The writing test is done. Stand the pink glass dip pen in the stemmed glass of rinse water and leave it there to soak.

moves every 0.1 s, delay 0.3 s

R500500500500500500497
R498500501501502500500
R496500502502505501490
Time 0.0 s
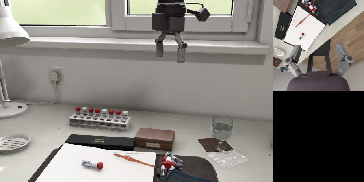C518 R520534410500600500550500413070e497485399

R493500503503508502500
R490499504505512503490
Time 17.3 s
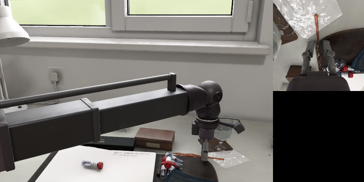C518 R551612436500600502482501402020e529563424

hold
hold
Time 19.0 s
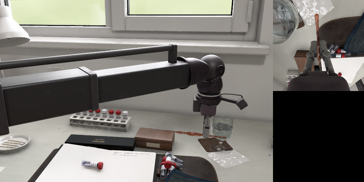C518 R551593436500600502482502402005e529545424

R500488500e501488500
hold
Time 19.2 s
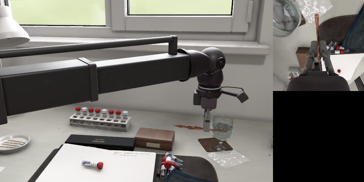C518 R551588436500600502482502402005e529540424

hold
R504500501501499496500
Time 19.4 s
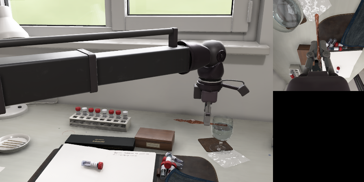C518 R551583436500600502482502402005e529535424

R508499502501497492500
R512498503501496488500
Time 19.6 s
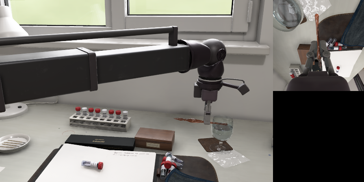C518 R551583436500600502482501402005e529534424

R515496504501496485500
R515494505501495483500
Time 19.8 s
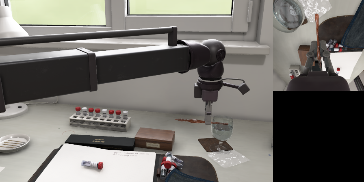C518 R552583436504600502483503401005e528535424

R515493505500495483500
R515492506500495483500
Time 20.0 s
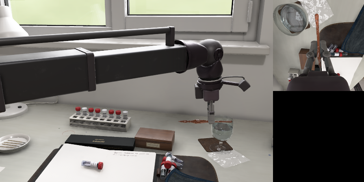C518 R555583437513599503487505401005e527535424

R514490506501495483500
R513488506501495483500
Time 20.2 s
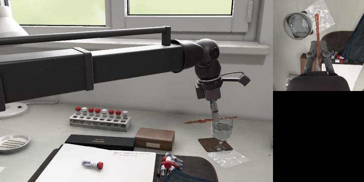C518 R558582438525597504492507401005e525534424

R512486506501495483500
R512485507501495483500
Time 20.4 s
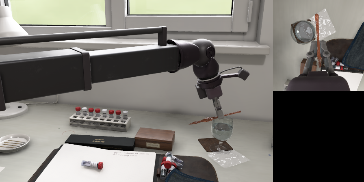C518 R562580439537593505496507400005e522535425

R510483508501496483500
R509482508501496483500
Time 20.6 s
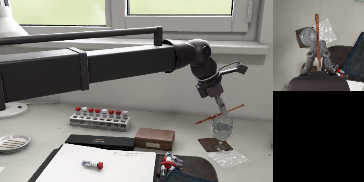C518 R565577440548587507501508400005e520535425

R507481508501495483500
R506480508501495484500
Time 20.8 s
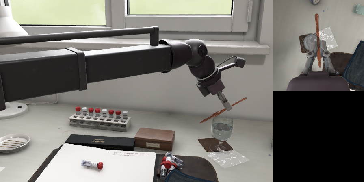C518 R567574442559580510505508400005e517535425

R506478509502495483500
R504477509501495483500
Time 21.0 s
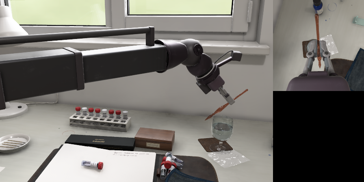C518 R569570444568572512510508401005e515535425

R502476509501495483500
R501475509501495483500
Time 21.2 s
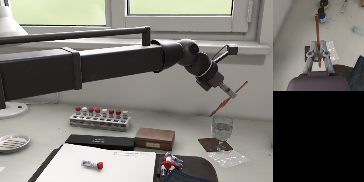C518 R570566446576563515514507401005e512535425

R499475509501495484500
R498479508501496486500
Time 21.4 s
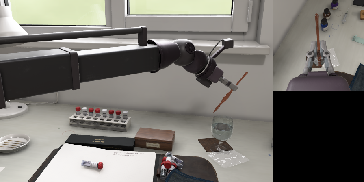C518 R571561447582553519519505402005e510535426

R498484506501497490500
R499491504500498494500
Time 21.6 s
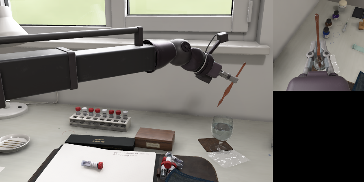C518 R571555449588542522523503403005e508535426

R499496501500500498500
R500499500
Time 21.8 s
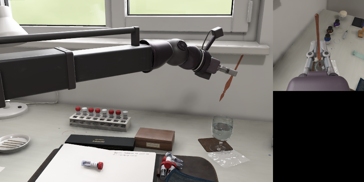C518 R571551451591534525526502404005e506535426

hold
hold
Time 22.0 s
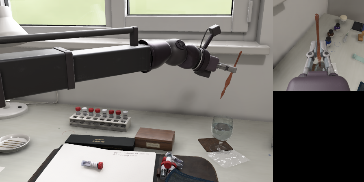C518 R571550452591531526527501404005e505535426

hold
R500502499
R500507500e500507499
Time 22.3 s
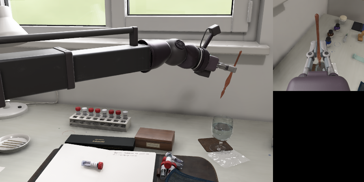C518 R571550452592531526527501404005e505535426

R500514500e500514500
R500521500e500519500
R500526500e501522500
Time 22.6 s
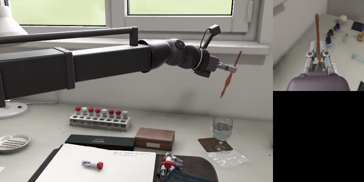C518 R571550452592531526527501404005e505535426

R500527500e501522500
R500526500e501522500
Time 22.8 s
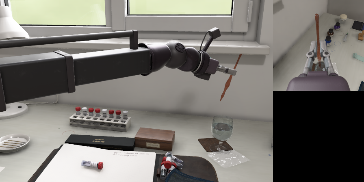C518 R571553452591531526527501404005e505538426

R500525500e501522500
R500526500e501522500
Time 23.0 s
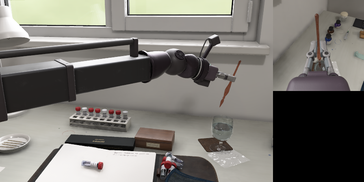C518 R571558452591532526527501404005e505543426

R500525500e500522500
R500524500e500522500
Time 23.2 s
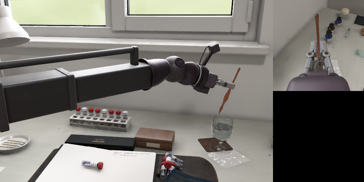C518 R571564452591532526527501404005e505548426

R500523500e500522500
R500519500e499522499
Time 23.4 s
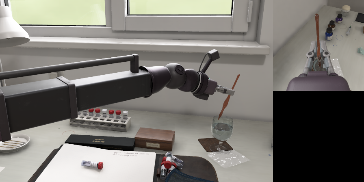C518 R571569452591533526527501404005e505553426

R500513500e499515499
hold
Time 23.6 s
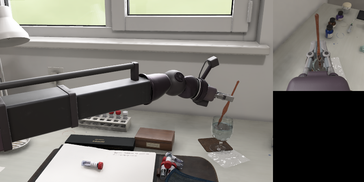C518 R571574452591533525527501404005e505558426

hold
hold
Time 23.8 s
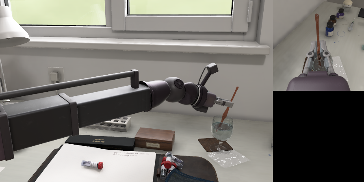C518 R571578452591532526527501404005e505563426

hold
R502503500500500502500
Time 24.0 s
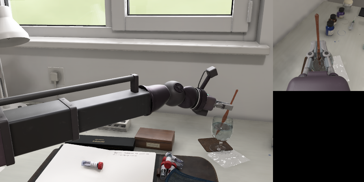C518 R571579452592531526527501404005e505564426

R503506499499500504500
R504508499499500505500
